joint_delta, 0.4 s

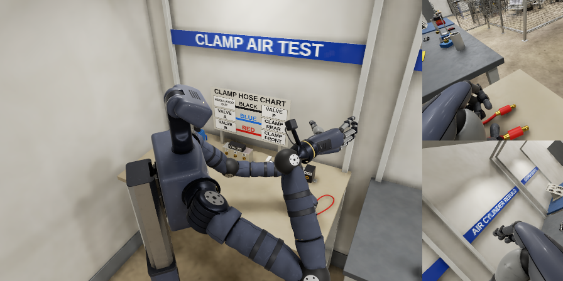R joints 62 45 -18 136 -144 75 -59, 500 -155 648, 59 81 -3, 79 -57 20, 96, tips 15 -12 123, 21 106 124, 4 106 125, -13 107 122, -28 104 102. L joints 37 8 -30 61 65 -73 -35, 552 10 43, -33 -24 -91, -53 85 -3, 14, tips 17 -26 106, 17 -68 108, 6 -43 75, -10 -40 66, -21 -39 59. Torso joints 835. Base. Camera -38 -874 1150, 17 82 -54, 96 -26 -8

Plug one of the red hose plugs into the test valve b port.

R502499498500499502500500 L504450485429481552480500t501500500i500500500m500500500r500500500l500500501 B500500500
